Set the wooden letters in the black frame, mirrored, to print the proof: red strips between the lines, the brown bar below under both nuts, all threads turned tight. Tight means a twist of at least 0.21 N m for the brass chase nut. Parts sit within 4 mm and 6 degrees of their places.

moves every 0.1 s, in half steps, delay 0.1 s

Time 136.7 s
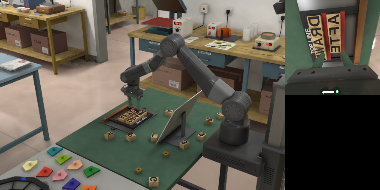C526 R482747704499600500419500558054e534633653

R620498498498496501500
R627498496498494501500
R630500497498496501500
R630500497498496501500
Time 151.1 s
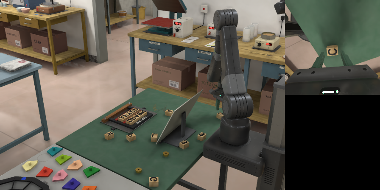C526 R612752694500600500444500583054e600606666

R499506498
R499514498
R499522498
R500526498
R500520498
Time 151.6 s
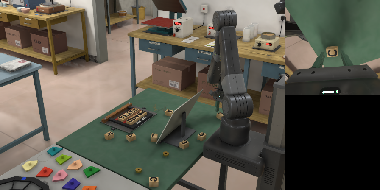C526 R612755694500600500444500583054e599608669

R500510498
R499504498
hold
hold
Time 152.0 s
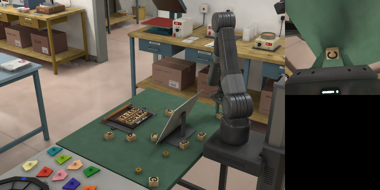C526 R612758694500600500444500583054e599610672

R500498498
R500498498500500500476
hold
hold
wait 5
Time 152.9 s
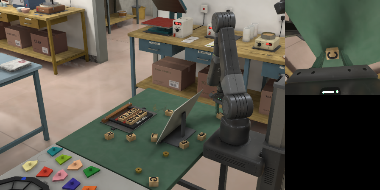C526 R612758694500600500444500583050e599610672

hold
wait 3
R499486498
R499470498
R495446497500504500500
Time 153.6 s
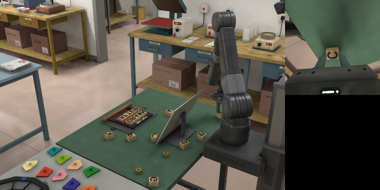C526 R612756694500600500444500583041e599609671

R484432498500508500500
R456448502502522500500
R425474504502538500500
R396490506502550500500
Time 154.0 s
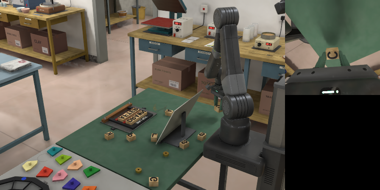C526 R605745694500600501455499589041e598602658

R377498507502560500500
R371500508501564502500
R369500507501566502500
R369498507503566503500
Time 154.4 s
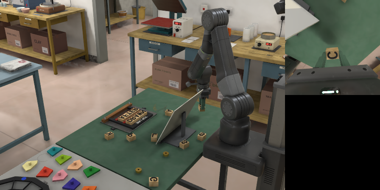C526 R579744696501600502497498600041e584602655

R369500507504566501500
R370500503502566500500
R370500499502566500500
R371498497502566500500
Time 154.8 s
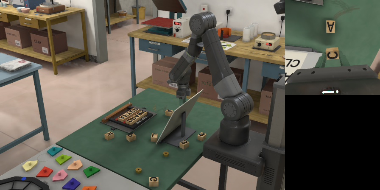C526 R550744697502600503545496589041e570606652

R371500495502566500500
R372500494502566500500
R372498494502566499500
R372498494502564499500
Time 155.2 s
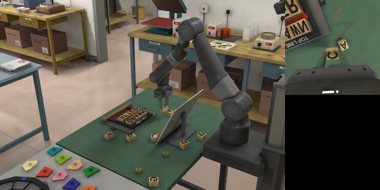C526 R522744696505600503582494557041e555612649

R372498494500564500500
R372498494500566500500
R372500494500566500500
R372500494500566498500
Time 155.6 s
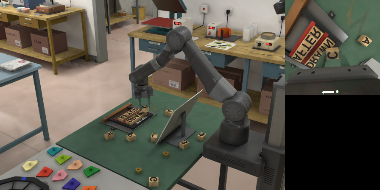C526 R494744695508600501599492512041e541622647

R372498494500566498500
R372498494500564500500
R378498493500562500500
R398500496500552500500
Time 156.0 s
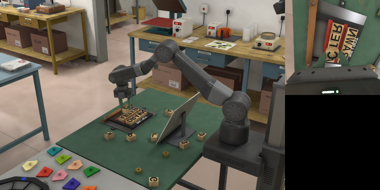C526 R466744694510599496593490464041e527638647

R423502496500540500500
R457504500500524502500
R484506500500510502500
R498504501
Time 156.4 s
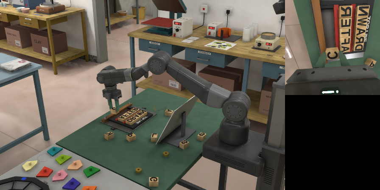C526 R451745693509599494581489442041e518654647

hold
R502500500
hold
hold
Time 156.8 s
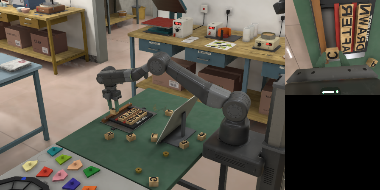C526 R451746693509599494580489441041e518655648

hold
hold
hold
R504496501
R506496501
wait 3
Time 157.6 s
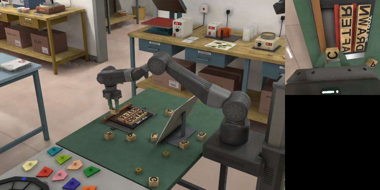C526 R451746694508599494580489442041e518654648

R502508499
R501516496
R501520496
R502518499502500500500
R502516500
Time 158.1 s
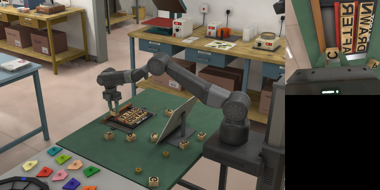C526 R451749693509599494580489442041e517656648

R500512500
R500508500
R500504502
R500504500503500505500
